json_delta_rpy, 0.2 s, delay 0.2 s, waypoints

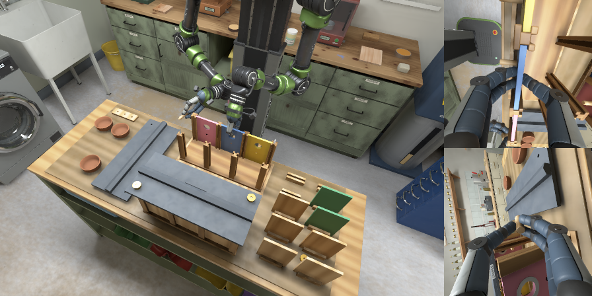R 367 -172 148, 79 -46 -41, -42 9 -90, 4, tips 0 -11 144, 12 10 146, -12 10 146. L 391 68 171, 0 0 -100, 100 0 0, 1, tips 0 11 144, 12 -8 145, -12 -8 145. Base. Camera 1062 286 936, -58 -23 -78, -41 91 4

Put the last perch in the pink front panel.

{"right": {"position": {"x": -34.4, "y": 32.2, "z": -6.8}, "rotation": {"roll": -5.4, "pitch": -7.0, "yaw": 6.3}, "grip": 0.00, "thumb": {"thumb_x": 0.0, "thumb_y": 4.7, "thumb_z": -1.8}, "index": {"index_x": 0.0, "index_y": -3.1, "index_z": -1.1}, "middle": {"middle_x": 0.0, "middle_y": -4.1, "middle_z": -1.4}}, "left": {"position": {"x": 0.1, "y": -0.1, "z": -5.4}, "rotation": {"roll": 0.4, "pitch": 0.1, "yaw": -0.4}, "grip": 0.00, "thumb": {"thumb_x": 0.0, "thumb_y": -29.4, "thumb_z": -17.7}, "index": {"index_x": 0.0, "index_y": 19.8, "index_z": -9.9}, "middle": {"middle_x": 0.0, "middle_y": 21.7, "middle_z": -11.2}}, "base": {"forward": -0.3, "left": 0.4, "turn_left": 0.0}}
